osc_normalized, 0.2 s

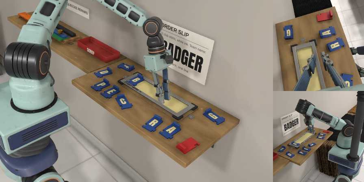R 476 -185 75, 0 -33 -94, -100 -2 1, 24. Base. Camera -285 -796 752, 58 59 -56, 73 -68 6

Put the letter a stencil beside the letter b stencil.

[-0.099, -0.252, -0.010, 0.004, 0.000, -0.007, 0.65, 0.000, 0.000, 0.000]
